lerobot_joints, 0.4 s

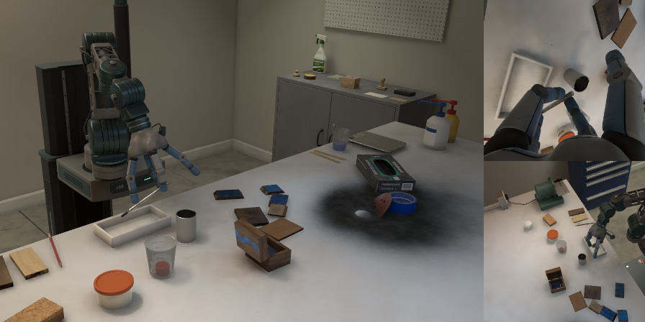R joints 24 -4 -22 135 -20 46 16, 520 -87 1036, 40 11 -91, 87 -35 34, 4, tips 0 -11 158, 102 0 154, 0 13 158, -79 0 162. Torso joints 581. Camera 1538 -798 1592, -66 66 -36, 69 72 4
{"j1.pos": 24.0, "j2.pos": -3.7, "j3.pos": -22.0, "j4.pos": 134.5, "j5.pos": -20.1, "j6.pos": 45.7, "j7.pos": 16.3, "grip.pos": 3, "thumb_x.pos": 0.0, "thumb_y.pos": -10.9, "thumb_z.pos": 157.9, "index_x.pos": 101.8, "index_y.pos": 0.0, "index_z.pos": 153.7, "middle_x.pos": 0.0, "middle_y.pos": 12.6, "middle_z.pos": 157.8, "ring_x.pos": -79.1, "ring_y.pos": 0.0, "ring_z.pos": 162.4, "t1.pos": 580.7}

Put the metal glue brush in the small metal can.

{"j1.pos": 19.8, "j2.pos": -1.1, "j3.pos": -23.2, "j4.pos": 132.5, "j5.pos": -19.6, "j6.pos": 39.8, "j7.pos": 33.4, "grip.pos": 0, "thumb_x.pos": 0.0, "thumb_y.pos": -5.3, "thumb_z.pos": 154.7, "index_x.pos": 101.7, "index_y.pos": 0.0, "index_z.pos": 153.8, "middle_x.pos": 0.0, "middle_y.pos": 3.3, "middle_z.pos": 153.1, "ring_x.pos": -76.9, "ring_y.pos": 0.0, "ring_z.pos": 162.6, "t1.pos": 580.7}
